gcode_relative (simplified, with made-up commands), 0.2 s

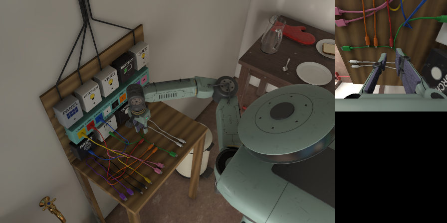R 699 -58 93, 1 -9 -100, 100 6 0, 22. Base. Camera 81 568 1250, 39 -51 -77, -80 -60 0

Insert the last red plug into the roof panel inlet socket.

G91 G1 X0.1 Y12.1 Z-29.1
